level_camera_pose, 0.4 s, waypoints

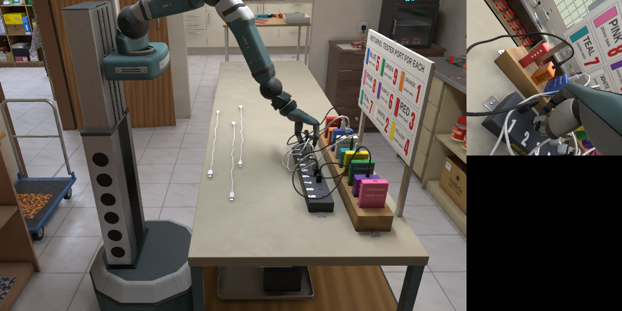R 249 576 1197, 7 96 -27, 99 -10 -9, 3, tips 15 34 124, 15 61 126, 7 44 67. Base. Camera 639, -1 45 89, 100 1 0
R562644549507596473599490491003t500500500i500500500m500500500 B500500500

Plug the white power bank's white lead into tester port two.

R562644550507596473599490491000t501505499i501494498
